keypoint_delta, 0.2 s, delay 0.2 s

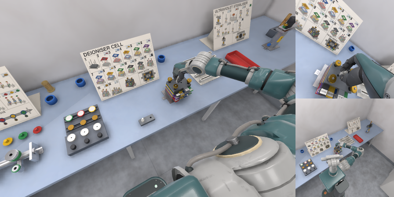R 166 564 525, 0 100 2, -37 -1 93, 7, tips 15 35 124, 24 55 125, 6 58 125, -10 43 56, -22 42 50. Base. Head -27 55. Camera 714, 0 82 57, 100 0 0

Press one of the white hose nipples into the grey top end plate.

R500511499498499507503500494t501514495i498493497m500493497r500500500l501499501
